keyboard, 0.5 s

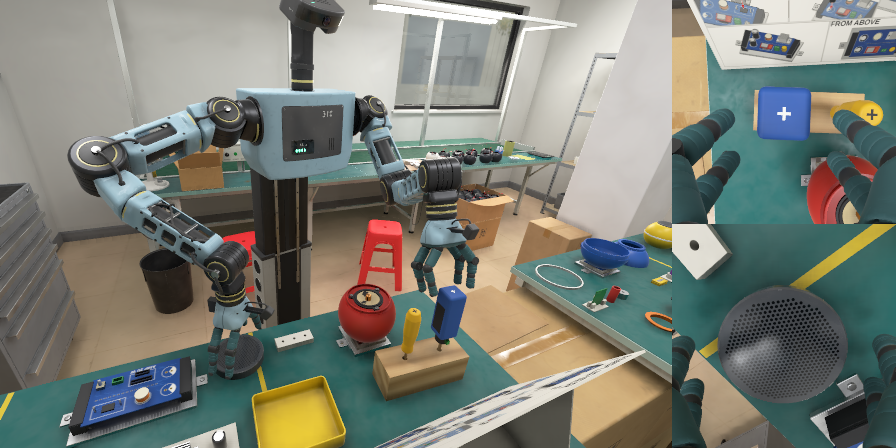R -197 572 539, 0 100 1, -20 1 -98, 112, tips 19 -72 128, 19 72 128, -19 72 128, -19 -72 128. L 242 386 544, 13 93 -35, -94 0 -34, 71, tips 19 44 131, 19 -44 131, -19 -44 131, -19 43 131. Base. Camera 614, 2 43 90, 100 -4 0

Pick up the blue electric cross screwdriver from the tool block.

R> r34 L> d1 f1 w1 index 0 1 -1
